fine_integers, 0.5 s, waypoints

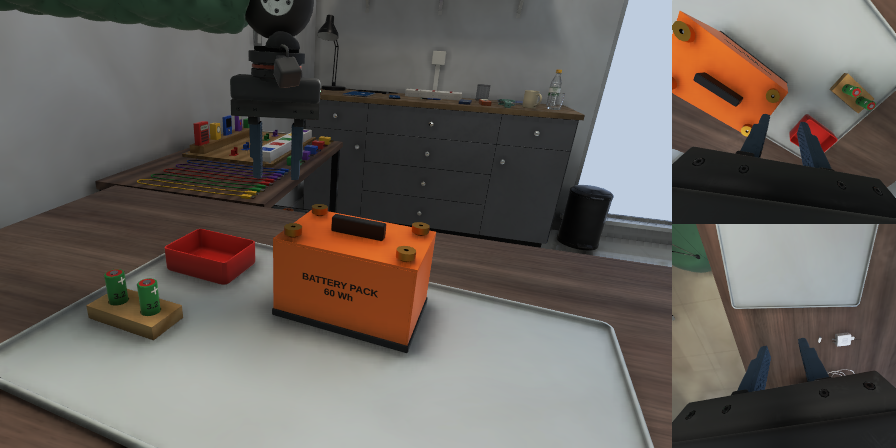R 748 -484 308, -1 0 -100, 98 21 -1, 40. L 843 16 228, 0 1 -100, -41 91 1, 40. Camera 333 -270 389, 86 33 -38, 38 -93 5
74763,-48364,30777,-19732,-24426,116,4020,84307,1635,22848,-6550,30719,83,3995

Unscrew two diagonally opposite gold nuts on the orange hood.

80409,-39028,27120,-29133,-11740,-63,4020,83863,-1014,18653,-8960,30160,12,3995
